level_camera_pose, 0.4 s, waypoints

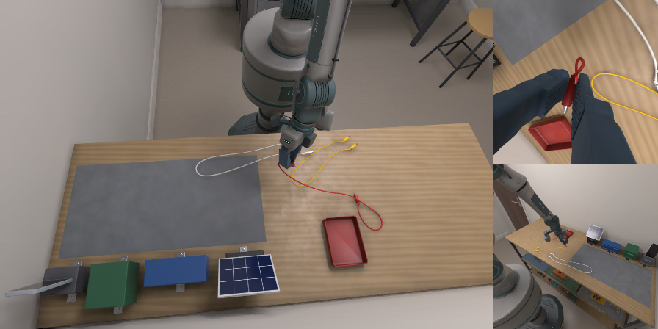R 154 713 328, -8 95 -29, 66 27 70, 10. Base. Camera 852, 3 91 40, 100 -4 0
R538678332492595471566527570010 B500500500

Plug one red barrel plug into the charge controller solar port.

R531676333493596472586520547008
